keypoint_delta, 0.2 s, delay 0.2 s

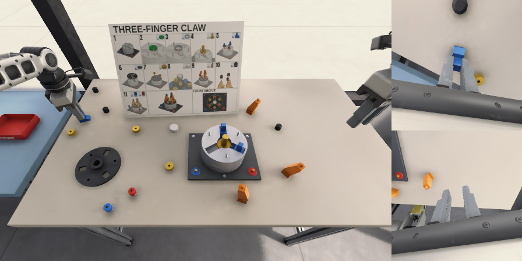R 366 297 265, 0 100 0, 96 0 29, 22. L -410 459 436, 0 100 0, 37 0 -93, 13. Base. Head 0 52. Camera 489, 0 78 62, 100 0 0

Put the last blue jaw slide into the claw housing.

L521459492496500513505500489 B500500500
